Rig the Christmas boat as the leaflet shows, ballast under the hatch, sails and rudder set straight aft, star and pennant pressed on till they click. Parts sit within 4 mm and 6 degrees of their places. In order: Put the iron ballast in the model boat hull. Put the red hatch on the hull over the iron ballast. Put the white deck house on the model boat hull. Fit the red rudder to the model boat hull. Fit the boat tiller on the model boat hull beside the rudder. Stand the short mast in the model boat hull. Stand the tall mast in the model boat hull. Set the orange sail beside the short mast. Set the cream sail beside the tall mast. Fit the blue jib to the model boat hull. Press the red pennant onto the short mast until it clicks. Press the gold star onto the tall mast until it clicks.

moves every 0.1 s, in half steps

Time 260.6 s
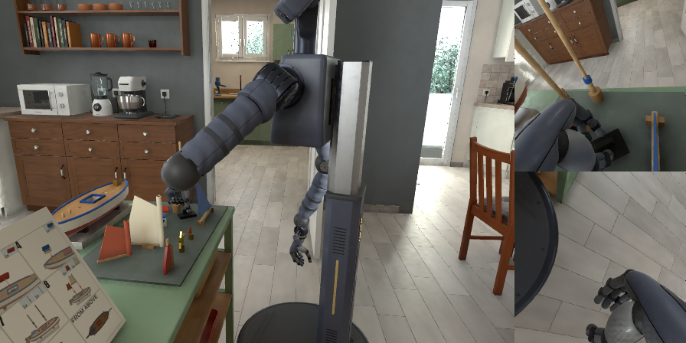C516 R560715624558581492426556537031t515524624i521570625m504570625r488570622l472573610e573587603 L434622560523597511546500411011t515472624i515435625m506456574r490460566l479461560e453556457

hold
hold
Lt500495500i500503500
Lt500494500i500504500
Lt500494500i500504500
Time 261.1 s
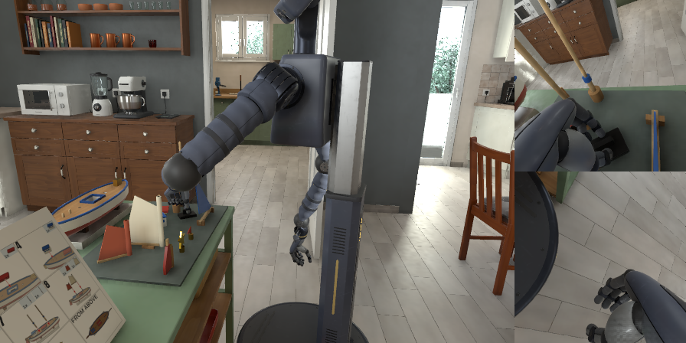C516 R560715624558581492426556537031t515524624i521570625m504570625r488570622l472573610e573587603 L434622560523597512546500411007t515469624i516437625m506456574r490460566l479461560e453557458

Lt500495500i500504500
Lt500495500i500504500
Lt500495500i500505500
Lt500499500i500505500
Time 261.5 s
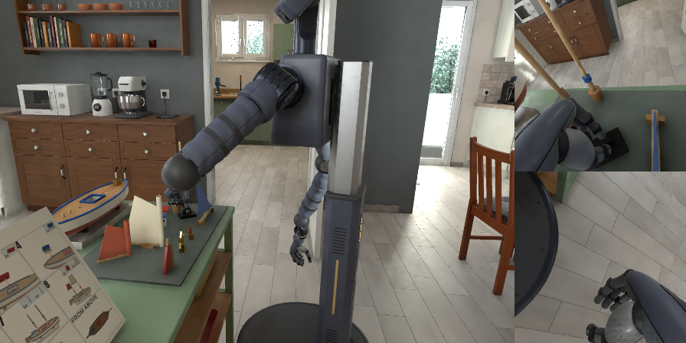C516 R560715624558581492426556537031t515524624i521570625m504570625r488570622l472573610e573587603 L434622560523597511546500411000t515464625i516442626m506456574r490460566l479461560e453556457

Lt500500499i501505500
Lt500495499i500503499
Lt501490497i501506497m500500498r500499498l500500498
Lt502486496i502510496m500500497r500500497
Lm500500497l500500497
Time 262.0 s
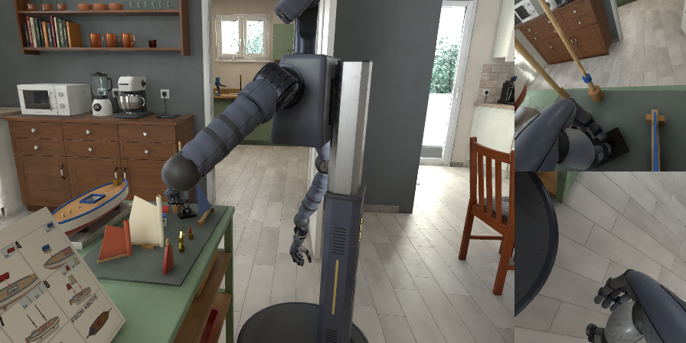C516 R560715624558581492426556537031t515524624i521570625m504570625r488570622l472573610e573587603 L434622560523597511546500411000t515462624i516444625m506456572r491460564l479461558e453556457

L501496502t501488496i502511496m500500497r500500497
L500482503m500500497r500500497l501500497
L498468501m500500497
L500460500m500500497r499500497l500499498
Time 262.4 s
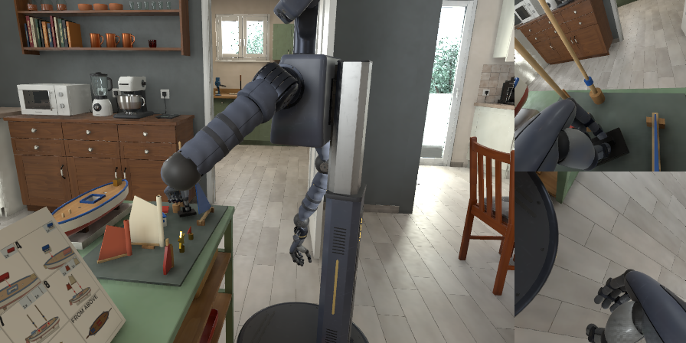C516 R560715624558581492426556537031t515524624i521570625m504570625r488570622l472573610e573587603 L434619560523597511546500411000t515462624i516444625m506456569r491460561l479461555e453556457

L502462499m500500497l500500498
L500474500m500500497r500499497l500500498
hold
Lt502488496m500500497r500499498l500499498
